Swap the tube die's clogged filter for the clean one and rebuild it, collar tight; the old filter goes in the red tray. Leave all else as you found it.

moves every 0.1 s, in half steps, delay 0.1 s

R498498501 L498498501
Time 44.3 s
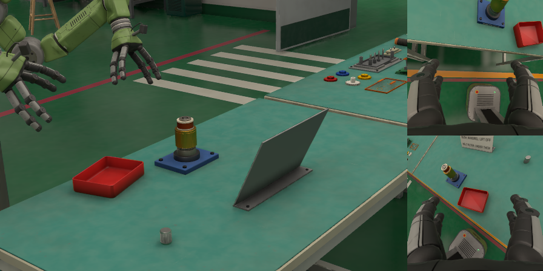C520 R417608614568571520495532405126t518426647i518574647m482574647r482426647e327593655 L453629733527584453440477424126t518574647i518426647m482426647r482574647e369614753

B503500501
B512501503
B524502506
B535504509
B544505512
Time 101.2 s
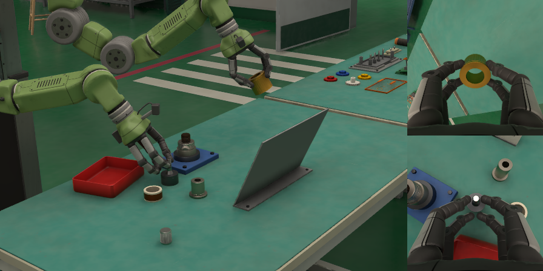C520 R477657636557582493487500401020t519484646i518519646m482512645r482489645e364610649 L540626711549587492414547478036t519526645i518474646m482474645r482526646e443609725

Ri500497500r500496501 Li508545475m508544475r508455475
Rm500502501 Li508545475m508544475r508455475
R496496499 Li508545475m508544475r508455474
R496482499 Li508545475m508544475r508455474
R496466501t500498500i500502500m500503500r500497500 Li508545475m508544475r508455475
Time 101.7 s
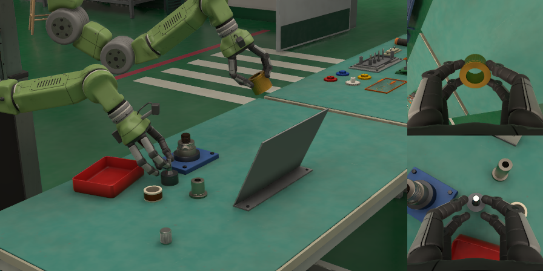C520 R477657636557582493487500401023t519481647i518519646m482519647r482482646e364610649 L540626711549587492414547478036t519526645i518474646m482474645r482526646e443609725

R501450510501498502500t500494500i500506500m500507500r500493500 Li508545475m508545475r508455475
R503444522501496508500m500506500 Li508545475m508545475r508455475
R510452543499490517500 Li508545475m508544475r508455475
R515468565500486525500 Li508545475m508544475r508455475
R520482582501482529500 Li508545475m508544475r508455475
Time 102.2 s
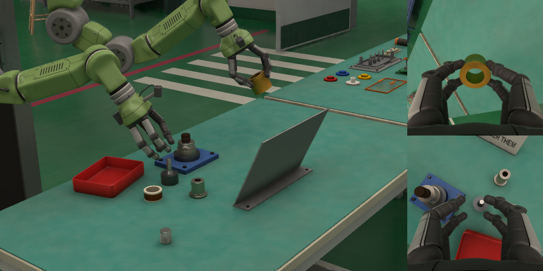C520 R478647640553585494491499400034t519475647i518525646m482525647r482475646e369606650 L540625711549587492414547478036t519526645i518474646m482474645r482526646e443609725

R522486587502480531500 Li508545475m508545475r508455475
R519490584500480532500 Li508545475m508545475r508455475
R517490577501482529500 Li508545475m508544475r508455475
R512492557501488521500 Li508545475m508544475r508455475
R505492534502492512500 Li508545475m508544475r508455475
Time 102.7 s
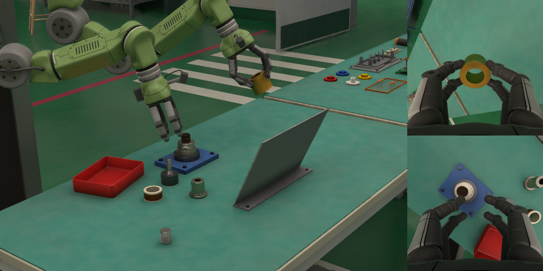C520 R483644661529596501507499400035t519475647i518525646m482525647r482475646e388595654 L540626711549587492414547478036t519526645i518474646m482474645r482526646e443609725

R499496515502496506500 Li508545475m508545475r508455475
L496494499i508545475m508545475r508455475
Li508545475m508544475r508455475
Li508545475m508544475r508455474
R497500499 Li508545475m508545475r508455474
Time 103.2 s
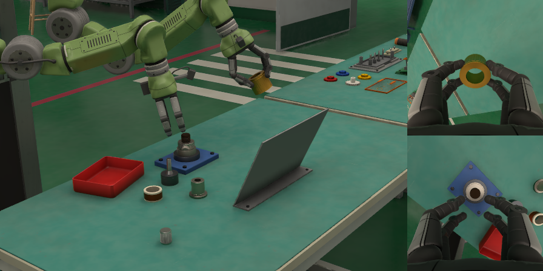C520 R484643666523597502511500401035t519475647i518525646m482525647r482475646e393592656 L540625711549587492414547478036t519526645i518474646m482474645r482526646e443609725

R500506500 Li508545475m508545475r508455475
R504514499t500502500i500498500m500497500r500502500 Li508545475m508545475r508455475
R506524500t500505500i500496500m500495500r500505500 Li508545475m508544475r508455475
R506530500i500496500m500495500 Li508545475m508544475r508455474
R504526501t500505500i500496500m500495500r500505500 Li508545475m508545475r508455474
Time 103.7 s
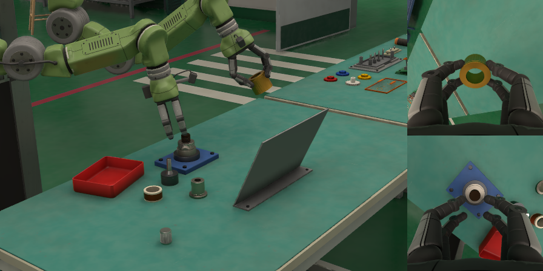C520 R485646666523597503511500401031t519477647i518524646m482523647r482476646e394593656 L540626711549587492414547478036t519526645i518474646m482474645r482526646e443609725

R500520500t500505500i500496500m500495500r500505500 Li508545475m508545475r508455475
R498510501t500505500i500496500m500495500r500504500 Li508545475m508545475r508455475
R496504499t499500500i500496500m500494500r500505500 Li508545475m508544475r508455475
Rt500499500i500501500m500494500r500505500 Li508545475m508544475r508455474
Rm500494500r500505500 Li508545475m508545475r508455474
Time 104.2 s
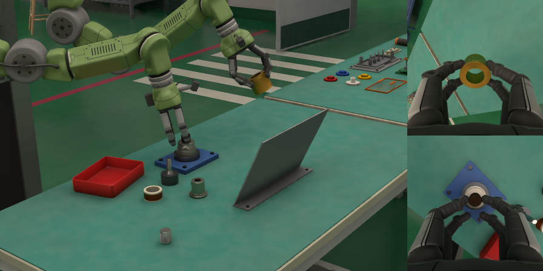C520 R486651666523597503511500401021t519482647i518519647m482515647r482483646e395594656 L540625711549587492414547478036t519526645i518474646m482474645r482526646e443609725

R497500499m500494500r500505500 Li508545475m508545475r508455475
Rm500494500r500505500 Li508545475m508545475r508455475
Rm500494500r500505500 Li508545475m508545475r508455475
Rr500505500 Li508545475m508544475r508455474
Rr500505500 Li508545475m508545475r508455474
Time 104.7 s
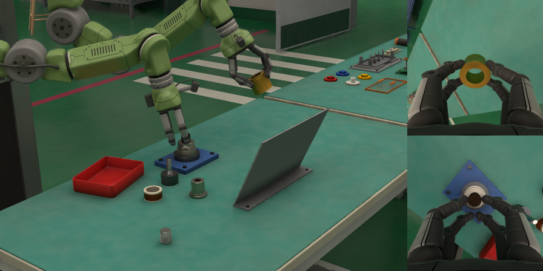C520 R486651666523597503511500401024t519481647i518520646m482507647r482491647e395595656 L540626711549587492414547478036t519526645i518474646m482474646r482526646e443609725

Rt500512496i500485495m500484492r500515493 Li508545475m508545475r508455475
Rt500524489i500467484m500468478r500531480 Li508545475m508545475r508455475
Rt500534480i500456471m500456462r500542465 Li508545475m508545475r508455474
Rm500458464r500541466 Li508545475m508545475r508455474
Rm500457465 Li508545475m508545475r508455475
Ri500457472 Li508545475m508545475r508455475
R497494499t500531483i500459474m500459467r500539470 Li508545475m508545475r508455474
R497490499t500525488i500466482m500466476r500532478 Li508545475m508545475r508455474
R496482499t500519492i500474488m500473484r500525485 Li508545475m508545475r508455474
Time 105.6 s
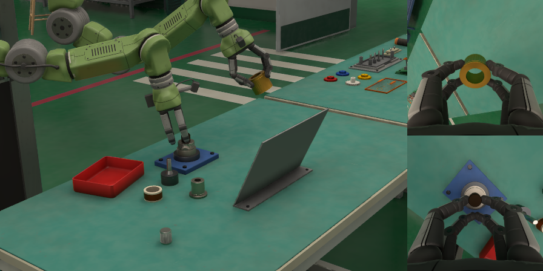C520 R486652666522597503511500401017t519484646i518517645m482504646r482495645e395595656 L540626711549587492414547478036t519526645i518474646m482474646r482526646e443609725

R496474499t499520491i500472487m500471482r500527484 Li508545475m508545475r508455475
R497462499t499524488i500468482m500467477r500531479 Li508545475m508545475r508455475
R497456499t500527486i500463479m500463473r500535475 Li508545475m508545475r508455474
R494464500t500528485i500462477m500462471r500536473 Li508545475m508545475r508455474
R494476500t500530483i500460475m500460468r500538471 Li508545475m508545475r508455474
